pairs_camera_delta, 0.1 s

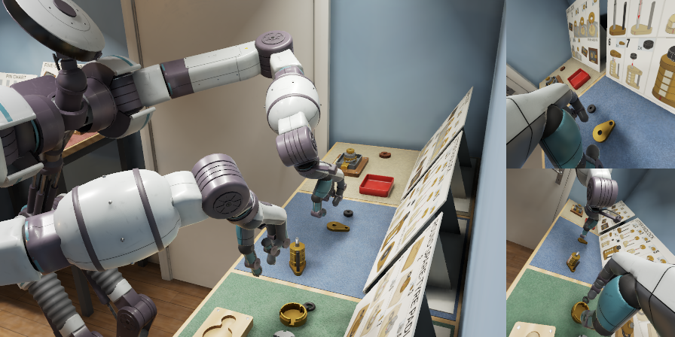R 23 186 996, 7 91 40, 67 -34 66, 11, tips 21 36 153, 23 80 155, 8 55 93. L 205 114 1359, 5 91 40, -61 35 -71, 30, tips 24 -24 134, 25 -93 136, 9 -55 93. Camera 726, -5 -91 -40

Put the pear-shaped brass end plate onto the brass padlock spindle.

R: position x=+0 y=+0 z=+0 rotation rx=+0.1 ry=+0.0 rz=+0.0 grip=+1 thumb thumb_x=+0 thumb_y=+0 thumb_z=+0 index index_x=+0 index_y=+0 index_z=+0 middle middle_x=+1 middle_y=+0 middle_z=+0 | L: position x=+13 y=+23 z=+28 rotation rx=+0.4 ry=-7.6 rz=-3.9 grip=+1 thumb thumb_x=+0 thumb_y=+0 thumb_z=+0 index index_x=+0 index_y=+1 index_z=-1 middle middle_x=+0 middle_y=+0 middle_z=+0
